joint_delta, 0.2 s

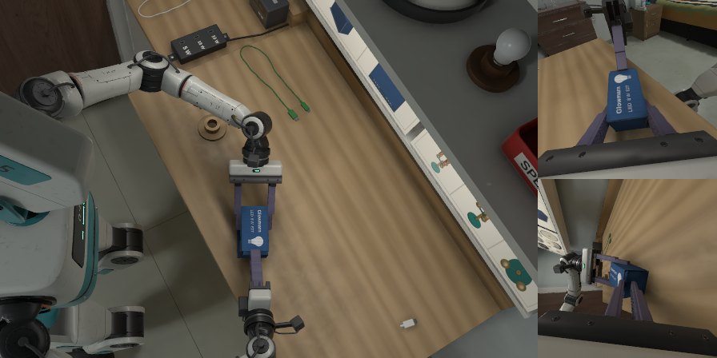R joints 66 47 -85 87 -38 44 6, 502 -47 63, 6 90 -42, -3 -42 -91, 15. L joints 54 35 -59 81 -76 68 -65, 510 48 31, -4 -76 -65, -100 6 -1, 67. Torso joints 273. Base. Camera 374 -364 1373, 13 37 -92, 99 -9 10

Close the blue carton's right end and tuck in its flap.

R507502499506498500508499 L502498496500496500505494 B500500500
